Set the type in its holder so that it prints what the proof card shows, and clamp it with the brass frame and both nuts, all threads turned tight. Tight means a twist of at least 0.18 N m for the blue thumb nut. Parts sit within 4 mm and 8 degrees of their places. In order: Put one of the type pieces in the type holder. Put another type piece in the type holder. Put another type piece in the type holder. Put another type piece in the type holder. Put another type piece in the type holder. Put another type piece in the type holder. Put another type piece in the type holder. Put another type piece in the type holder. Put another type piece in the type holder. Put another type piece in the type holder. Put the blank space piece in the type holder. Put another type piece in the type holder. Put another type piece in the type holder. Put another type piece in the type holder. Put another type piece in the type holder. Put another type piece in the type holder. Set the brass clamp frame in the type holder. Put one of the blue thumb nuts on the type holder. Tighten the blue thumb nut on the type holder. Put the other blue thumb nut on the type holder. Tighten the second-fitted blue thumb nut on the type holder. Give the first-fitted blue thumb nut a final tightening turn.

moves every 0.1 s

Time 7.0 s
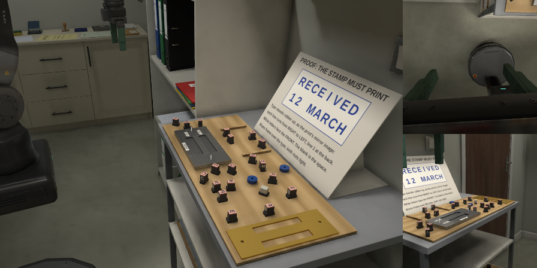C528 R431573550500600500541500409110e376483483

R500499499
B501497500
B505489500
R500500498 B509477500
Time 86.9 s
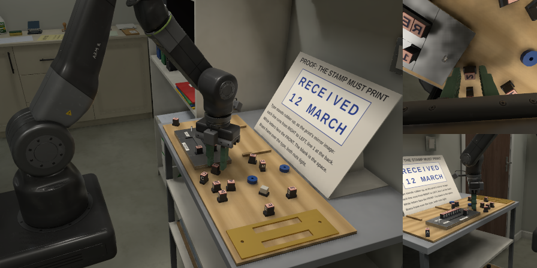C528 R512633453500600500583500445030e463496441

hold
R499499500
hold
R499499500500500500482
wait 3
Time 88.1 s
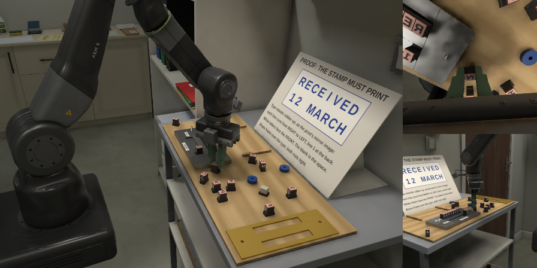C528 R512631453500600500583500445017e462496440

R498479502500498500500
R496476505500494500500
R492478513500486500500
R487483522500478500500
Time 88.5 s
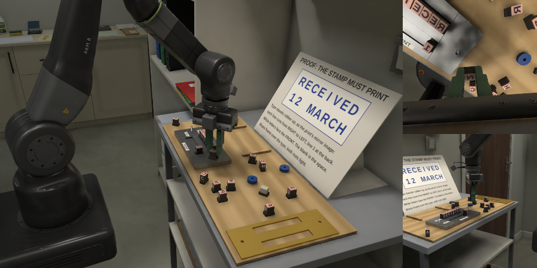C528 R509622457500600500590500457017e455492438

R481491532500468500500
R477497539500461500500
R477501539500461501500
R480502535501465501500
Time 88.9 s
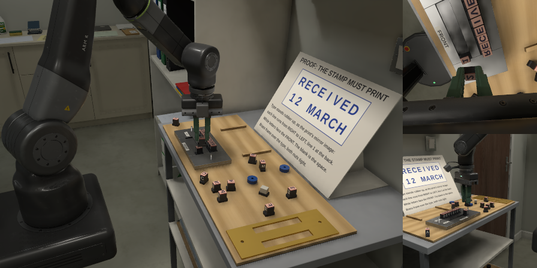C528 R501621473500600499600500510017e449491443

R485503525501474501500
R490503516501483500500
R495502507501492500500
hold
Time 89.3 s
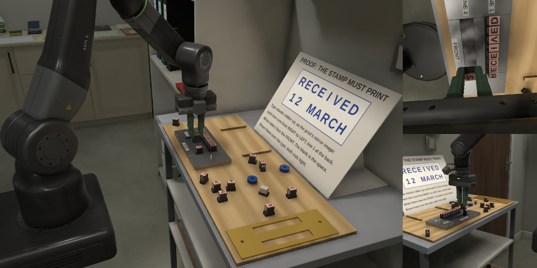C528 R497622479500600500595500531017e448492447

R499499499500500500500
hold
R500501499
R501507499499500504500
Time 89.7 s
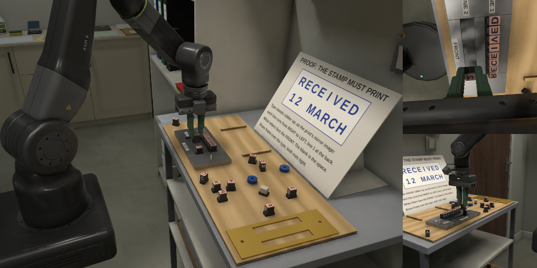C528 R497623479499600500595501531017e448492447

R501513499498500507500
R502514499497500508500
R501511499497500507500
R500507498499500505500
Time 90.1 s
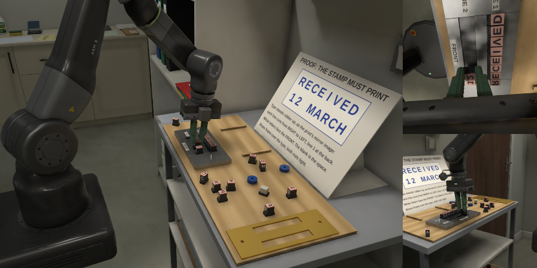C528 R498628479488599496594512531017e455497452

R500505498
R501503498500500500500
R501501499500500499500
R500500499501500496500
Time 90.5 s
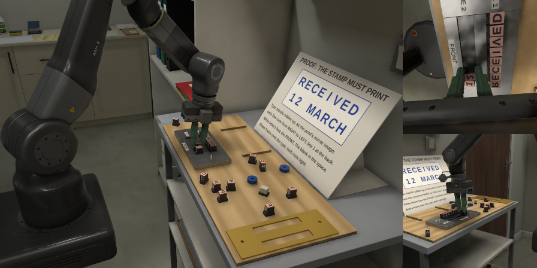C528 R498629478488599496594513531017e456498453

R500501498502500492500
R499502498503500491500
R499503498503500492500
R499502498
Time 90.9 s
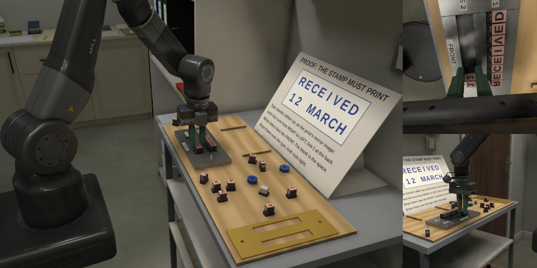C528 R498631478500600500595500531017e453496452

hold
R500500499500500500500
hold
R500500499500500500513
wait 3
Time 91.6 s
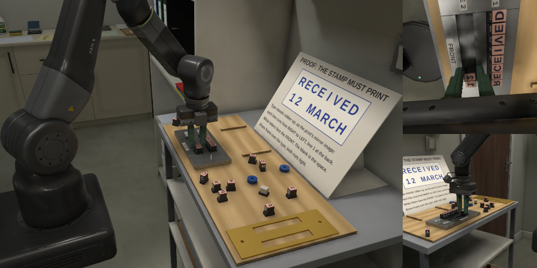C528 R498631478500600500595500531030e453496451

hold
hold
R499498499
R499493499
R499488499
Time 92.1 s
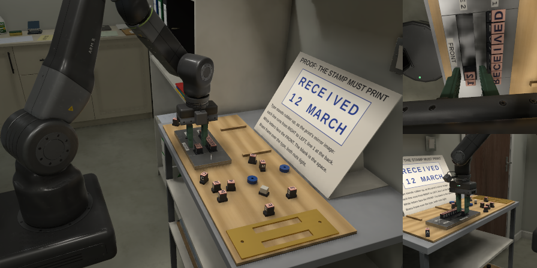C528 R498629478500600500595500531030e452495451

R501486497500501500500
R505488493500503500500
R513493484500508500500
R521497475500514500500
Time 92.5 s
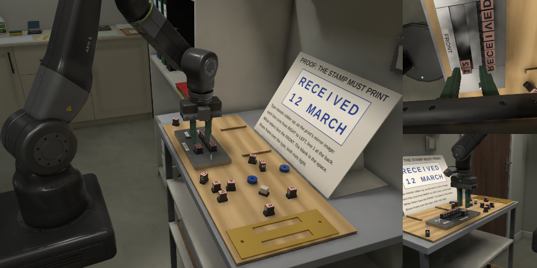C528 R502625473500600500597500523030e451493447

R531499464500519500500
R538500456500523500500
R542500451500526499500
R542500451499526499500
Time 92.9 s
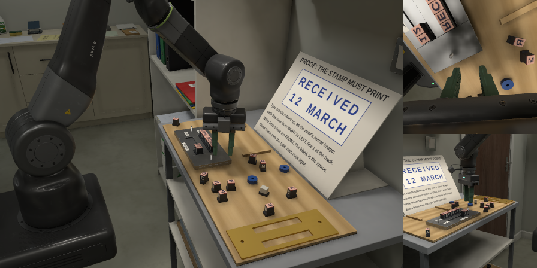C528 R518625455500600501599500488030e460495440

R542500451499526499500
R541501452500526500500
R538502456500524500500
R533503461499521500500
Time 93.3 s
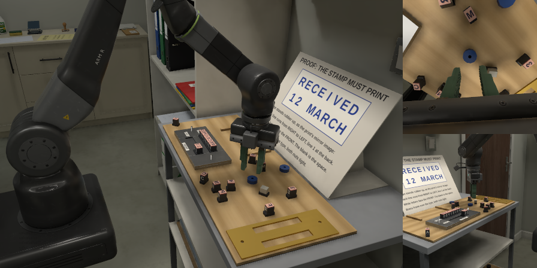C528 R535626435499600501589501454030e472498431

R525503471499515499500
R515502481499510499500
R507501491
hold
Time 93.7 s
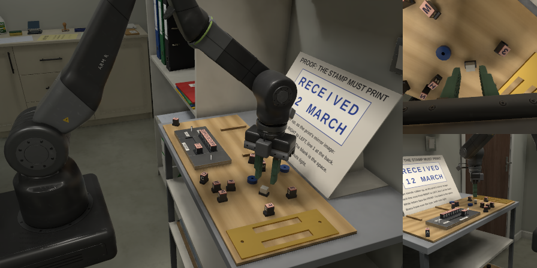C528 R541627428500600500582500443030e477501428

hold
hold
R499508501
R500517501
R500519500
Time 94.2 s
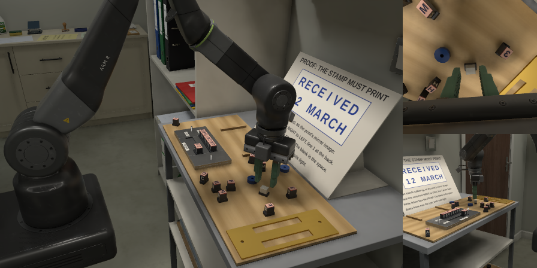C528 R541631429500600500582500443030e479503428

R499514500
R498507500
R499502500
hold
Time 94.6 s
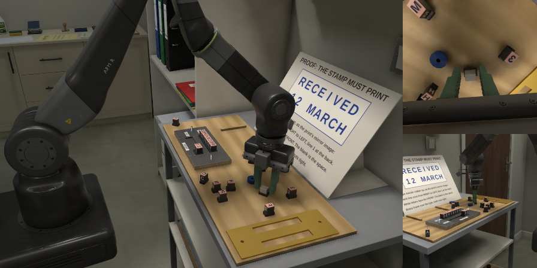C528 R541635429500600500582500443030e482505429

hold
R499499500501500500482
hold
hold
hold
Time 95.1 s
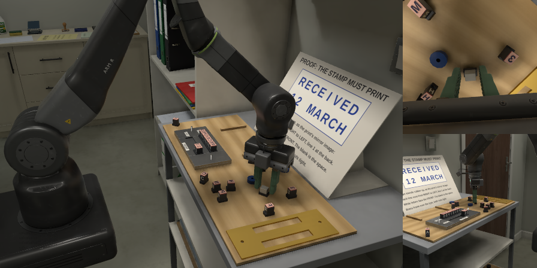C528 R541635429500600500583500444025e482505429

hold
hold
R499495500
R499489500
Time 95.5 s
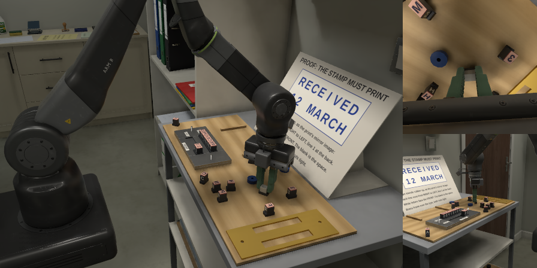C528 R541633429500600500583500443017e481505429

R498481501500499500500
R496476504500498500500
R490476511500495500500
R481480521500490500500
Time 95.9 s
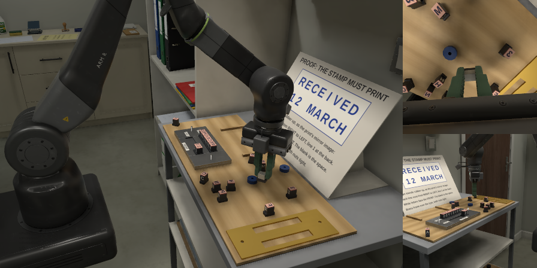C528 R539624432500600500585500448017e475500428

R471487533500483500500
R462494544500478500500
R456498551500476500500
R454499552500475500500
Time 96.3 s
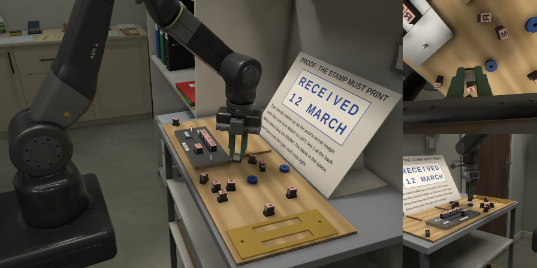C528 R523622451500600500597500478017e464495435

R455500552500474500500
R455501552500474500500
R457501549501475500500
R460502545501477501500
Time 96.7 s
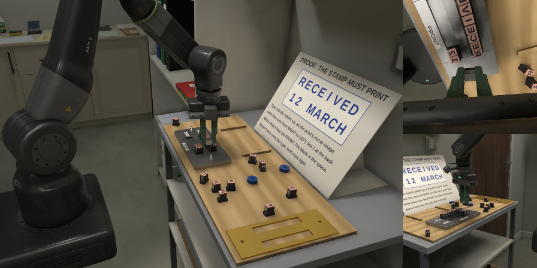C528 R504623472501600500599499515017e453493444

R467502536501482501500
R478502525500488501500
R488501514501493500500
R495501506501497500500
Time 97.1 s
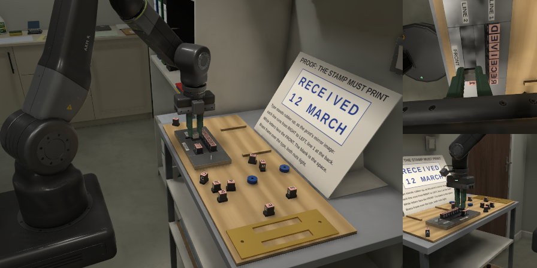C528 R496624482500600500595500531017e448493449

hold
hold
R500499499
hold
hold
R500499499
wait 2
R500507498499500504500
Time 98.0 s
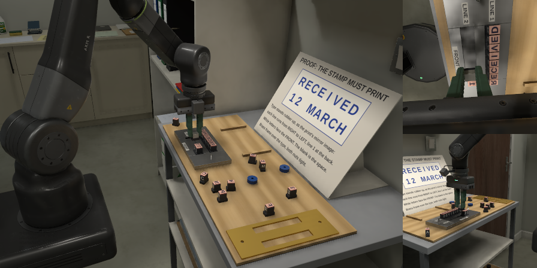C528 R496624482500600500595500531017e448493449

R501514498497500507500
R502516498497500509500
R501511498498500508500
R500507498
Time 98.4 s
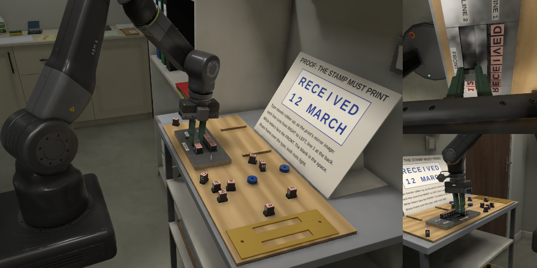C528 R497629482489599496594512531017e455498454

R500505498499500501500
R501503498
R502501499500500499500
R501500499502500496500
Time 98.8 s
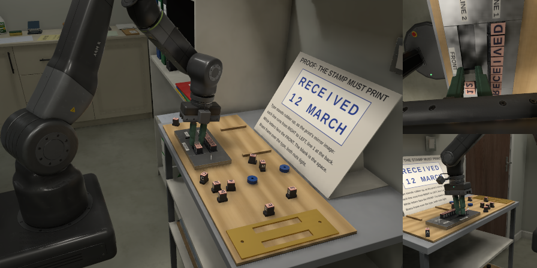C528 R497631481488599496594513530017e456499455

R500501499503500492500
R500503498503500491500
R500503498502500492500
R500502498
